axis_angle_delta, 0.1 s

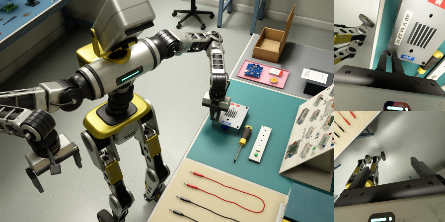R 310 -394 1199, 0 0 -100, 0 -100 0, 110. L 265 311 906, 0 0 -100, 89 45 0, 14. Base. Camera 936 -515 2005, -54 45 -71, 65 76 -2

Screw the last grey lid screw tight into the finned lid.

left position: 0.0 0.0 0.0; rotation: 0.00 0.00 -1.00 0.5; gripper: 0.0
base: 0.0 0.0 0.0
